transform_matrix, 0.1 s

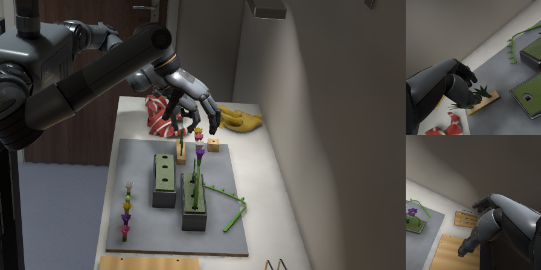R 560 -231 441, 0 0 -100, 100 0 0, 96, tips 17 -13 122, 29 106 123, 6 107 125, -18 107 121. L 462 270 145, -1 0 -100, -97 -24 1, 30, tips 17 -24 124, 26 -71 124, 6 -70 125, -13 -40 66. Base. Camera 752 -1475 1092, -11 87 -48, 98 18 9
right matrix: 0.000 1.000 0.000 0.560 1.000 0.000 0.000 -0.231 0.000 0.000 -1.000 0.441; gripper: 0.096; thumb: 0.017 -0.013 0.122; index: 0.029 0.106 0.123; middle: 0.006 0.107 0.125; ring: -0.018 0.107 0.121
left matrix: 0.235 -0.972 -0.007 0.462 -0.972 -0.235 -0.003 0.270 0.001 0.008 -1.000 0.145; gripper: 0.030; thumb: 0.017 -0.024 0.124; index: 0.026 -0.071 0.124; middle: 0.006 -0.070 0.125; ring: -0.013 -0.040 0.066
base: 0.000 0.000 0.000

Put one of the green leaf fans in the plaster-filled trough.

right matrix: -0.001 1.000 0.000 0.561 1.000 0.001 0.000 -0.231 0.000 0.000 -1.000 0.441
left matrix: 0.235 -0.972 -0.007 0.462 -0.972 -0.235 -0.003 0.269 0.001 0.007 -1.000 0.125; gripper: 0.022; thumb: 0.017 -0.028 0.124; index: 0.026 -0.067 0.124; middle: 0.006 -0.066 0.125; ring: -0.013 -0.041 0.066
